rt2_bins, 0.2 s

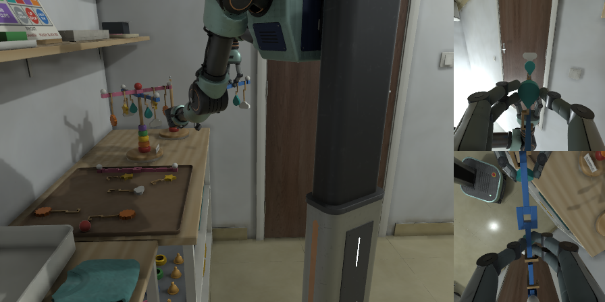R 661 -121 1160, 0 1 -100, 93 36 0, 2, tips 0 -10 145, 12 8 147, -12 9 146. L 613 -6 1087, 36 -93 2, 93 36 1, 29, tips 0 24 145, 12 -22 146, -12 -22 147. Base. Camera -687 703 1390, 82 -48 -33, -51 -86 -2

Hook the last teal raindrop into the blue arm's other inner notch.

0 127 128 130 128 128 128 255 128 128 128 128 128 128 128 128 128 128 128 125 128 128 128 227 128 128 128 128 128 128 128 128 128 128 128 128
